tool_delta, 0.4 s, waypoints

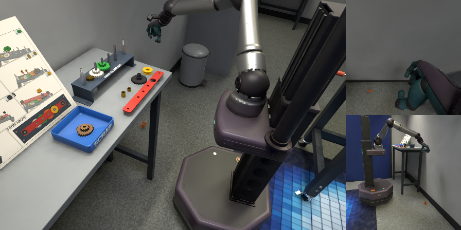R -49 576 1217, 0 100 0, -60 0 80, 23, tips 16 21 106, 17 73 108, 7 43 74, -10 40 66, -21 39 60. Base. Camera 1357, 7 68 73, 99 -10 0

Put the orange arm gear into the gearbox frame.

R500500500500500500516t501485516i498518516m500500500r501500499l500500500 B500500500
